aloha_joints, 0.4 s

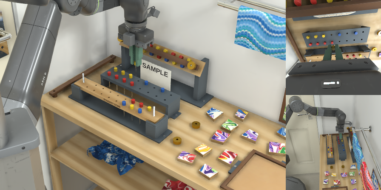R joints 48 56 48 0 75 17, 460 -539 148, 0 0 -100, -90 -43 0, 11. Torso joints 394. Camera -747 37 944, 73 -37 -57, -44 -90 1
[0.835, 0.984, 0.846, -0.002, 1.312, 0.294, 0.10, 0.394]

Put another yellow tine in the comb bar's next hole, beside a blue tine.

[0.841, 0.814, 1.170, -0.002, 1.157, 0.288, 0.00, 0.394]
